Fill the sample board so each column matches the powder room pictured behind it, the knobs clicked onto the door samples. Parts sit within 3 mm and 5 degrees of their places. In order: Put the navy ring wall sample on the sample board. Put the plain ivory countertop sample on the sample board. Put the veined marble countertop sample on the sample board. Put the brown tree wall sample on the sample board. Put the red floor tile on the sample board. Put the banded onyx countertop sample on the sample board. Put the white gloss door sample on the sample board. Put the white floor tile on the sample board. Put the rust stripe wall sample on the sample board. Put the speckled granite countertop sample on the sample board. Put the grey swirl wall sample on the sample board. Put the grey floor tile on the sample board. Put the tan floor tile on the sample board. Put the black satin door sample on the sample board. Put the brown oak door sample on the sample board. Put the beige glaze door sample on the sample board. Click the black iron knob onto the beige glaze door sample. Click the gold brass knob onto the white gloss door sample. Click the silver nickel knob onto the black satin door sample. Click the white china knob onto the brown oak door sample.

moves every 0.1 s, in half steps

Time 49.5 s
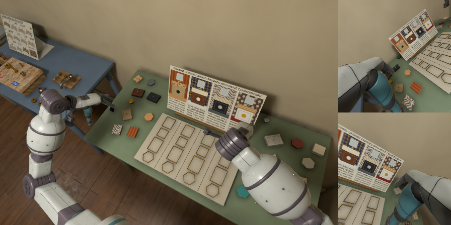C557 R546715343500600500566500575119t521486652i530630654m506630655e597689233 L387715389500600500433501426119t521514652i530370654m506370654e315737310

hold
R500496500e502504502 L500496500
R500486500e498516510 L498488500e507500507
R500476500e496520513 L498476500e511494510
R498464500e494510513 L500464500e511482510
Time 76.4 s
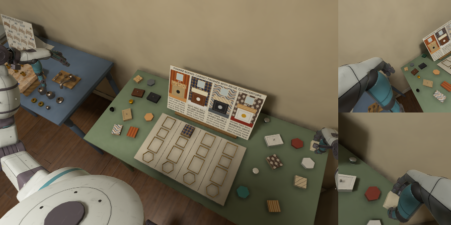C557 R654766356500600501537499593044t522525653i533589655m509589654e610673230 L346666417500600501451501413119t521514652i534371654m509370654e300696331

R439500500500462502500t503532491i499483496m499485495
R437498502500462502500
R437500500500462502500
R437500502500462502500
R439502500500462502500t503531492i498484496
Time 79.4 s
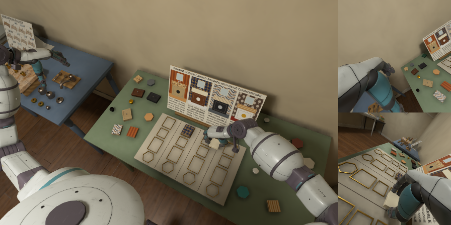C557 R526766367500600500413500548044t521525653i534589655m509590654e602683261 L347666417500600501451500413119t521514652i534371654m509370654e300696331

R393498523e475504563
R393498521e473504566
R393500521e468508568
R395500521e464510567
R406502519e463510563
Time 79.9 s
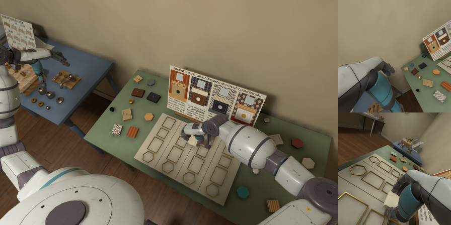C557 R497766372500600500412500548044t521525653i534589655m509590654e594685279 L347666417500600501451501413119t521514652i534371654m509370654e300696331

R418506515t503529493e467510553
R441510510
R464512508
R485510504
hold
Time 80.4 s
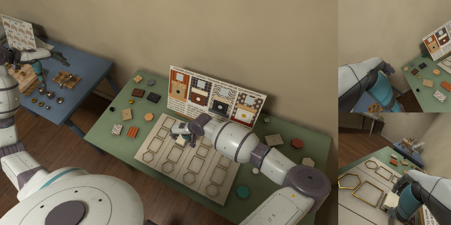C557 R483768375500600500412500548044t522525653i534589655m509590654e587688288 L346666417500600501451501413119t521514652i534371654m509370654e300696331

hold
hold
R498504500
R498512502498500500500
R498516502
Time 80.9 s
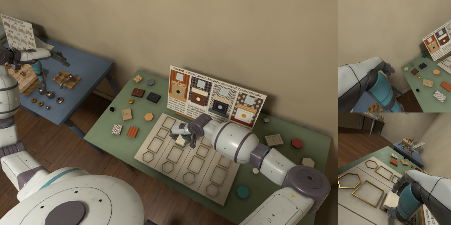C557 R483769375499600500412500548044t522525653i534589655m509589654e587688288 L347666417500600501451501413119t521514652i534371654m509370654e300696331

R500516500
R500516500
R500514500
R500510500
R502508500
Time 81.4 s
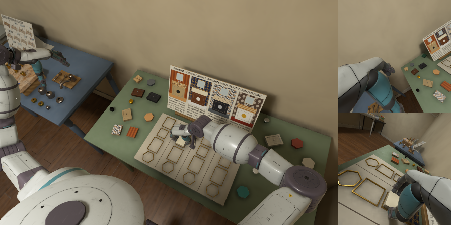C557 R483773375500600500412500548044t522525653i534589655m509589654e586691288 L347666417500600501451501413119t521514652i534371654m509370654e300696331

hold
hold
hold
Rt502515497i499492498m499493498
Rt500499500i500499500m500499500
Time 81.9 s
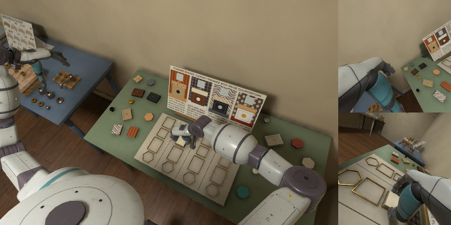C557 R483774375500600500412500548045t522525653i534589655m509590654e586691288 L347666417500600501451501413119t521514652i534371654m509370654e300696331

Ri500501500m500501500
hold
Rt500501500i500501500m500501500
Rt500500499i500501500m500501500
Rt500496500i500505500m500505500
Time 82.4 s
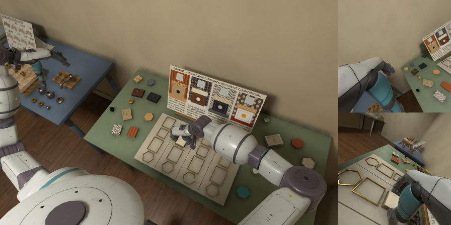C557 R483774375500600500412500548050t522522653i534592655m509592654e586691288 L347666417500600501451501413119t521514652i534371654m509370654e300696331

R500496500t500492500i500508500m500509500
R498484500t500492500i500509500m500509500
R500470498t500495500m500505500
R507468497500502500500t500499500
R515474494500504500500e514480488
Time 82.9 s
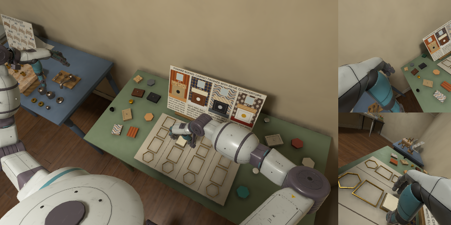C557 R484768374500600500413500549067t521514653i534601655m509601655e587689287 L346666417500600501451501413119t521514652i534371654m509370654e300696331

R533482485500510500500e523482471
R552490478500516500500e532486453
R572498468500520500500e542490432
R586502462502524500500e544490416
R594502459502526500500e544490408
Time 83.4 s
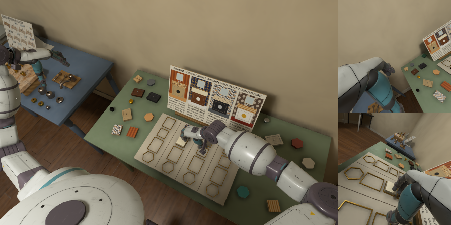C557 R502767367500600501423499564066t522515653i534601655m509601654e597685273 L347666417500600501451501413119t521514652i534371654m509370654e300697331

R596502457500528500500e540490405
R596506457498528500500e534492406
R596504459500528500500e530490408
R596504461500528500500e525488409
R596506459500528500500e519490410
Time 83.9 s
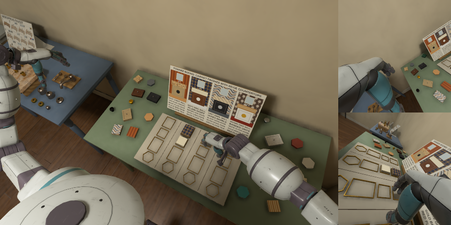C557 R528768357499600501442499582066t522515653i534601655m509601655e606682248 L347666417500600501451501413119t521514652i534371654m509370654e300697331

R596502459500528500500e515486411
R596504457498528500500
R596506457498526498500
R596504459500526498500
R596504459500528500500
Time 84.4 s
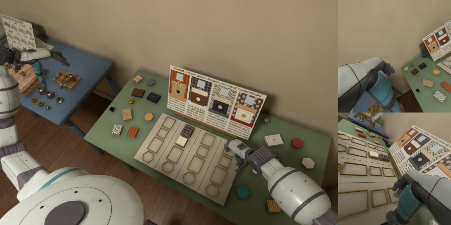C557 R554769346499600501465499593066t522515653i534601655m509601654e609679225 L347666417500600501451501413119t521514652i534371654m509370654e300697331

R598504460500528500500e502482429
R598504460500528498500e499478433
R596504457500528498500
R596502459500528500500
R594508457498528500500
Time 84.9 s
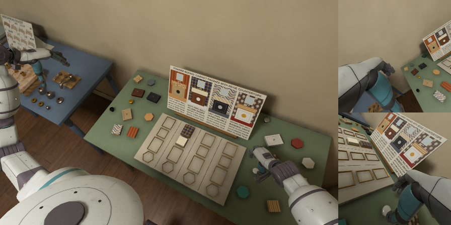C557 R580770335499600501490499600066t521515653i534601655m509601655e608675206 L347666417500600501451501413119t521514652i534371654m509370654e300696331

R596504459498528500500
R596502459500528498500
R596504459500528498500
R596506457500528500500
R598502460500528500500e493482466
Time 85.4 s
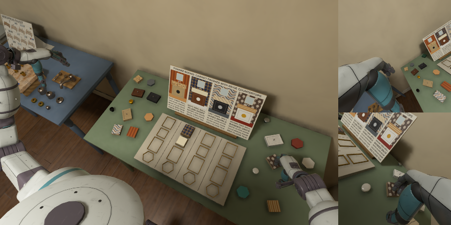C557 R606771325499600501516499599066t521515653i534601655m509601654e606672194 L347666417500600501451501413119t521514652i534371654m509370654e300696331

R594504459500526498500e494484473
R587504464500524498500
R577506466500522500500
R559502475500518498500
R539504482498512498500
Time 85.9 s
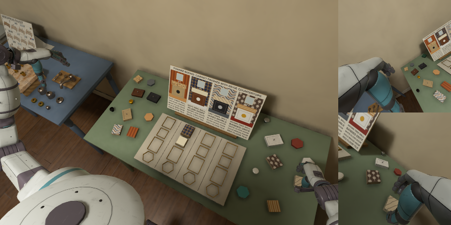C557 R626772316500600501535499594066t521515653i534601655m509601655e605669188 L347666417500600501451501413119t521514652i534371654m509370654e300696331

R520504491
hold
hold
hold
hold
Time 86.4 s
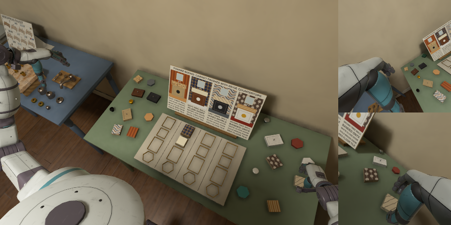C557 R628772316500600500536499593066t521515653i534601655m509601654e605669188 L347666417500600501451501413119t521514652i534371654m509370654e300696331

R500514502500502500500
R502526502
R500530502
R500526500
hold
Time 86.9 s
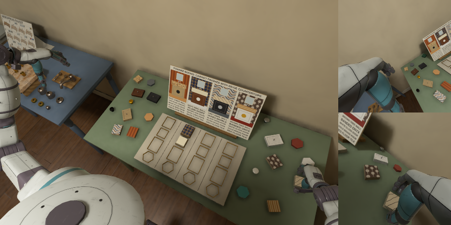C557 R628779316500600500537500593066t521515653i534601655m509601655e606671190 L347666417500600501451501413119t521514652i534371654m509370654e300696331

R500504498
hold
hold
Rt500503500i500498500m500498500
R500502502t500506500i500495500m500495500
Rt500509500i500492500m500492500
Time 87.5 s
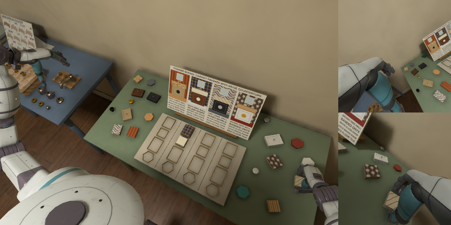C557 R628779316500600500537500593062t522517653i534599655m509599655e606671190 L347666417500600501451501413119t521514652i534371654m509370654e300696331

R500502500t500511500i500490500m500490500
Rt500510500i500489500m500489500
Rt500497500i500495500m500495500
Rt500504499m500497499
R500498500t501519496i499493498m499493497
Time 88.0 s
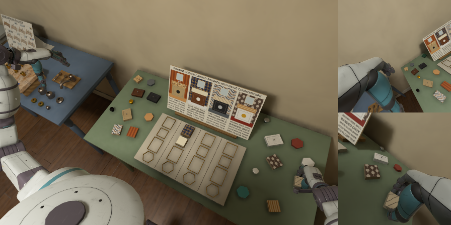C557 R628779316500600500537500593048t521522653i534589655m509590655e606671190 L347666417500600501451501413119t521514652i534371654m509370654e300696331

R500486500t503533492i498488496m499488495
R498470502t503534491i498485496m499486495
R489454504502496500500t503534491i498483496m499483495
R476446510500490500500
R452452518500482500500
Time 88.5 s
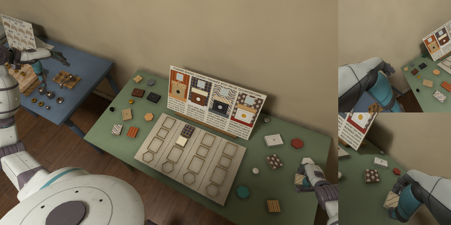C557 R625770317500600501534499594044t522525653i533590654m509589654e605669187 L347666417500600501451501413119t521514652i534371654m509370654e300696331

R433466527500476500500m500484495
R415482532500470500500e505498517
R406490539500466502500e509498530
R402496540500464502500e510506536
R402500540500464502500
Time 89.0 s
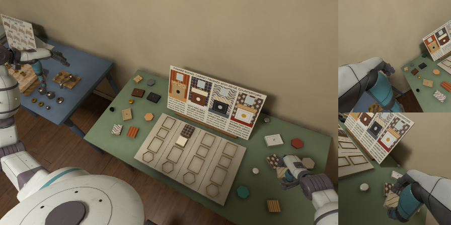C557 R603765325500600501507499600044t522525653i533589654m509589654e606669192 L347666417500600501451500413119t521514652i534371654m509370654e300696331

R400502538500464502500
R400500538500466500500
R400500538500466500500
R402498538500464502500
R402498540500464502500t502533491i499484497e507510564
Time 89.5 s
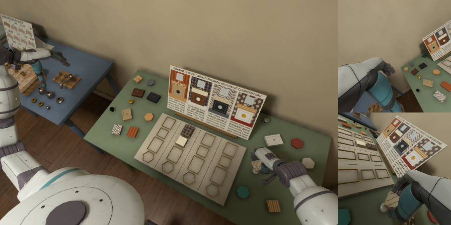C557 R576766335500600501474499597044t522525653i533589654m509589654e609674205 L347666417500600501451501413119t521514652i534371654m509370654e300696331

R402498540500464502500e507510568
R402498538500466500500e504514572
R403504536500466502500e502518575
R402498538500464502500t502531492m499485495e499516579
R402496538500464500500e496516584
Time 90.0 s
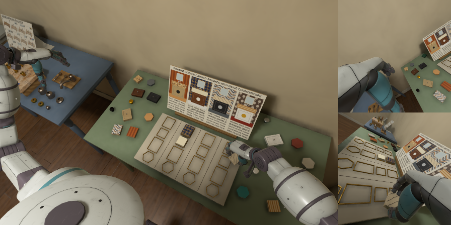C557 R550765345500600501444499583044t521525653i534589655m509589654e609677225 L347666417500600501451501413119t521514652i534371654m509370654e300696331

R402498538500466500500e493518588
R402498540500466502500t503530492i499486496e489518589
R402500538500464502500e484518593
R405500537500466500500i498486497e480516592
R415504532500470500500t503531492i498485497e478518583
